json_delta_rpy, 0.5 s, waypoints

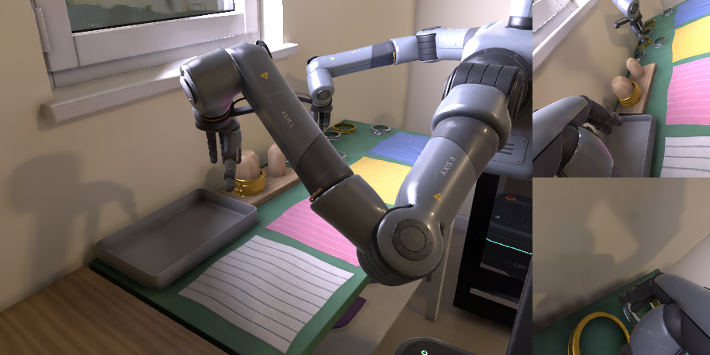R 628 -284 832, 4 -1 -100, 37 -93 3, 96, tips 17 -13 122, 29 106 123, 6 107 125, -13 40 67. L 448 392 1005, 0 -1 -100, -60 80 -1, 96, tips 17 13 122, 29 -106 123, 6 -107 125, -18 -107 121. Base. Camera -34 967 1344, 52 -74 -43, -83 -56 -3

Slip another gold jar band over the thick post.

{"right": {"position": {"x": 2.2, "y": 0.2, "z": -35.1}, "thumb": {"thumb_x": 0.1, "thumb_y": 0.7, "thumb_z": -0.2}, "index": {"index_x": -0.3, "index_y": -0.1, "index_z": 0.4}, "middle": {"middle_x": 0.0, "middle_y": -0.2, "middle_z": 0.0}, "ring": {"ring_x": -0.1, "ring_y": 0.1, "ring_z": -0.8}}}
